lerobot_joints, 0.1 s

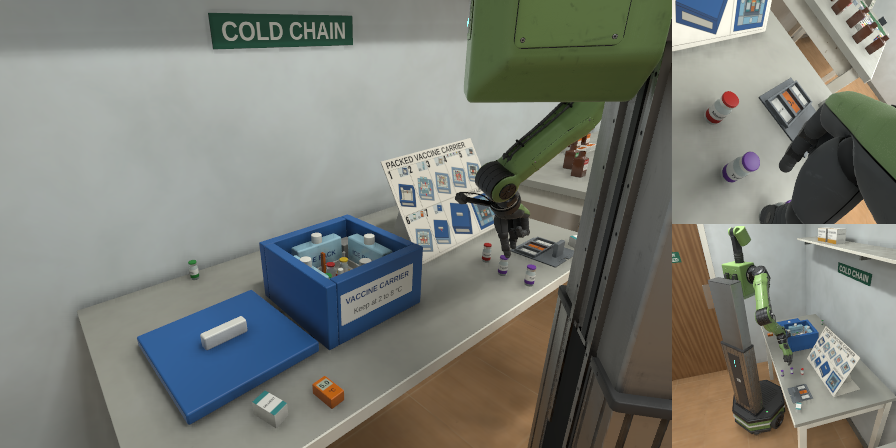R joints -61 36 112 -83 136, -26 -414 93, -18 5 -98, -39 -92 2, 20, tips 15 22 124, 15 71 125, 6 44 74, -10 40 66. Torso joints 909. Base. Camera 156 556 548, 23 -89 -39, -97 -24 -4
{"j1.pos": -60.7, "j2.pos": 36.1, "j3.pos": 112.4, "j4.pos": -83.2, "j5.pos": 136.3, "grip.pos": 21, "thumb_x.pos": 14.7, "thumb_y.pos": 22.3, "thumb_z.pos": 124.3, "index_x.pos": 15.3, "index_y.pos": 71.4, "index_z.pos": 125.4, "middle_x.pos": 6.5, "middle_y.pos": 43.8, "middle_z.pos": 73.7, "ring_x.pos": -9.9, "ring_y.pos": 40.4, "ring_z.pos": 65.9, "t1.pos": 909.0, "forward.pos": 0.0, "left.pos": 0.0, "turn_left.pos": 0.0}

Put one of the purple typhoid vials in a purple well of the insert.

{"j1.pos": -60.9, "j2.pos": 36.2, "j3.pos": 112.6, "j4.pos": -83.2, "j5.pos": 136.4, "grip.pos": 21, "thumb_x.pos": 14.8, "thumb_y.pos": 22.5, "thumb_z.pos": 124.3, "index_x.pos": 15.2, "index_y.pos": 70.6, "index_z.pos": 125.3, "middle_x.pos": 6.5, "middle_y.pos": 43.9, "middle_z.pos": 73.9, "ring_x.pos": -10.4, "ring_y.pos": 40.7, "ring_z.pos": 65.6, "t1.pos": 909.0, "forward.pos": 0.0, "left.pos": 0.0, "turn_left.pos": -4.9}
